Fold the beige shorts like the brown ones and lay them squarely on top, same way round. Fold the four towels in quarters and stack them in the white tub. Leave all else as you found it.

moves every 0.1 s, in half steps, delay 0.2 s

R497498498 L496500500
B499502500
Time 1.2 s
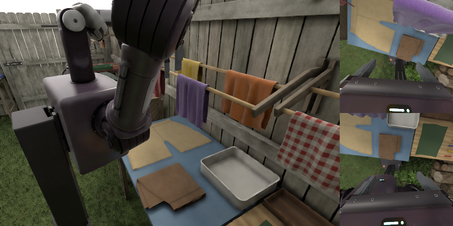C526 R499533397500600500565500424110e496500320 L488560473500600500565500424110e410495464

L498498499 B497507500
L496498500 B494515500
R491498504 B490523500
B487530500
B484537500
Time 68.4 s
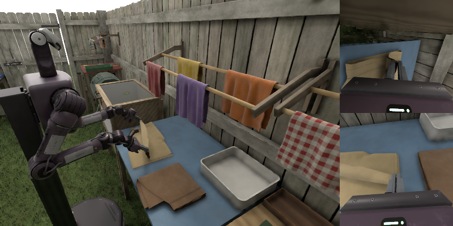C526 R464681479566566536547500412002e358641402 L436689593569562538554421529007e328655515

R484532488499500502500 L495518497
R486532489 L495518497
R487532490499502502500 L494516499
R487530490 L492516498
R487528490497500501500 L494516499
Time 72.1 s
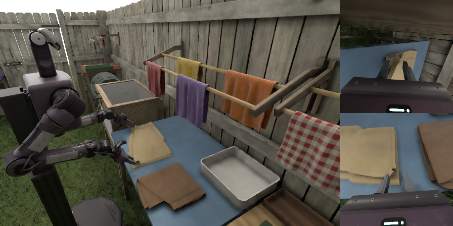C526 R444692468559574532548500412036e347627393 L417694582565568535560426532038e313654503

R495480497e515506486 L489480491
R498494499499500502500e541510462
Re556510449
Re560506450
R499498497e563504453
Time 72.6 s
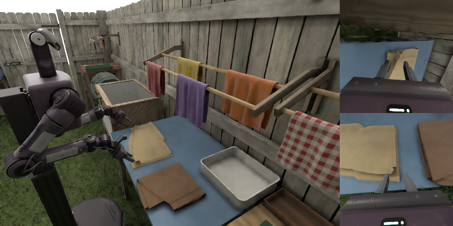C526 R443687467554579529548500412039e353629387 L414689580560573533564432535038e313654503

Re564502459
Re566502463
Re569500466
Re570498472 L499498497
R497488498498500503500e563498479 L495486492497500505500
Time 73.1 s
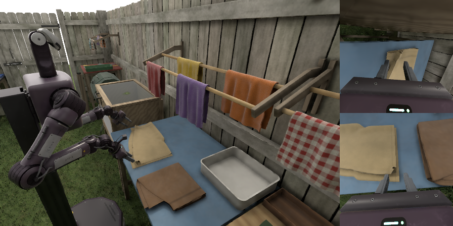C526 R443687467554579529548500412039e371629376 L414689580560573533564432535038e313654503

R494472499495500509500e539504493 L489474487497500510500
R494476499e513506501 L492476490496500507500
R496490500 L493490496
hold
hold
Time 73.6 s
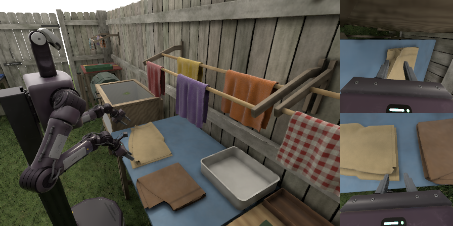C526 R442683467551581527547500412039e380629373 L413685578556577531567436536038e314654502

hold
hold
L500498500
R500500500
L500500500
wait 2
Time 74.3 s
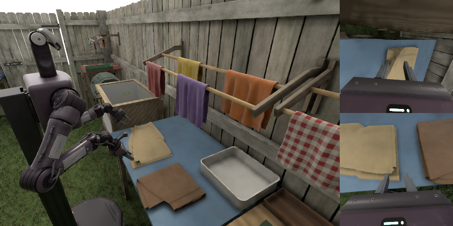C526 R442683467551581527548500412039e380629373 L413685578556577531567436537038e315654503

hold
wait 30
R507500516499500502506 L517500503508512507506
R516500533499500502512 L537500508516526512510
R519500542 L544502512518532513500
R519500539499500502517 L542502511516532512514
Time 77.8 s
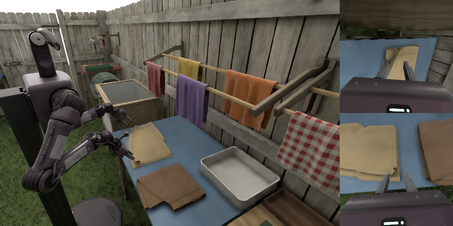C526 R444684470551582527547500412039e381634377 L417686579556577530573437526038e316655508

R515502534 L539502509518530513500
R512502530500500500506 L534502506517530515503
R513504529500500500500 L532502505517530515500
R513504529499500502505 L532504505516530512504e522492550
R511506528 L529506506516530512500
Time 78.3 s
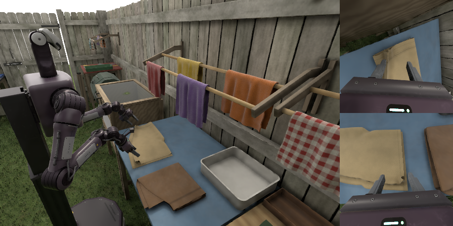C526 R449685480550582527547500412062e387643388 L428687581553580527584446493056e322654522

R511506525501500503506 L528506507516532512505
R510506522 L525506505518532513500
R507506520500500500505 L522506502518530513503
R506508517 L520508502517530515500
R507510516499500502506 L518508501515530514505
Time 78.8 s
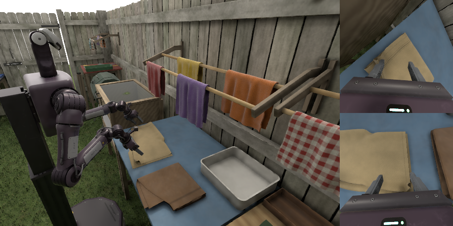C526 R452687487549583526547500412078e390648396 L436689583550583524582463458068e327652534

R505510515 L515508502516530512500
R505510512499500502505 L513510501518532513504
R502510508 L510510499518532513500
R501510505500500500506 L507510500515530514503
R500510504 L504510498515530514500
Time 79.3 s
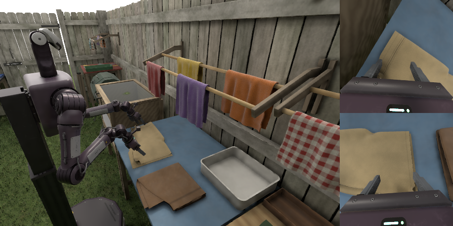C526 R454690491548584525547500412089e391650400 L440692584547585524571480432077e331648543

R499514502499500502500 L502510497516528512500
R497518501 L500514496514522508500
R497524498 L499520495509514505500
R497532498 L498524496505510503500
R497534498 L498526496503510502500
